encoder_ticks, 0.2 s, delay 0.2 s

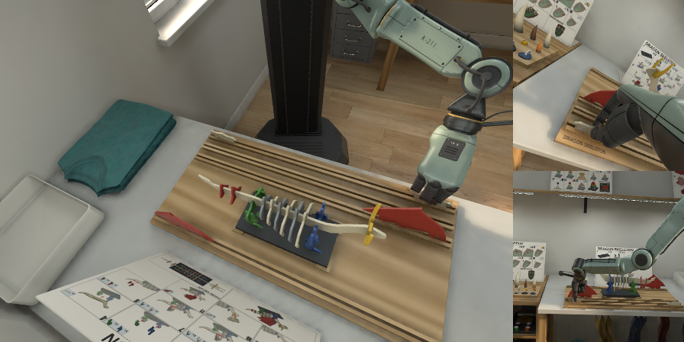R joints -42 27 54 -39 -68 84, 626 330 54, 8 3 -100, 87 -50 5, 0, tips 19 47 148, 22 66 150, 8 53 84, -14 49 74. Torso joints 795. Base. Camera 936 26 656, -52 -17 -84, -10 99 -14
1574,2359,2659,1599,1272,3001,0,19,47,148,22,66,150,8,53,84,-14,49,74,795,0,0,2048

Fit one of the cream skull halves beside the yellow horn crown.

1575,2345,2730,1612,1228,2962,0,21,57,145,23,56,147,8,53,77,-14,50,69,795,0,0,2048
